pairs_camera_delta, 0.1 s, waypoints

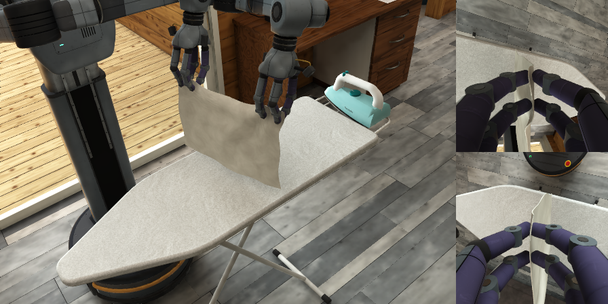R -119 -210 1349, -10 89 45, 62 -29 73, 0, tips 23 -7 176, 22 6 176, -22 6 176, -22 -9 177. L 119 -102 1189, -11 88 45, -62 29 -72, 0, tips 24 8 177, 22 -10 178, -22 -9 177, -22 9 177. Camera 1865, -8 -77 -63

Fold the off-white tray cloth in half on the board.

R: position x=+19 y=-11 z=+9 rotation rx=+1.8 ry=+8.9 rz=+6.0 thumb thumb_x=-1 thumb_y=+32 thumb_z=-20 index index_x=+0 index_y=-42 index_z=-30 middle middle_x=+0 middle_y=-43 middle_z=-31 ring ring_x=+0 ring_y=+46 ring_z=-32 | L: position x=-20 y=+17 z=-20 rotation rx=+0.9 ry=+8.7 rz=+5.6 thumb thumb_x=-2 thumb_y=-33 thumb_z=-20 index index_x=+0 index_y=+49 index_z=-34 middle middle_x=+0 middle_y=+44 middle_z=-31 ring ring_x=+0 ring_y=-47 ring_z=-33
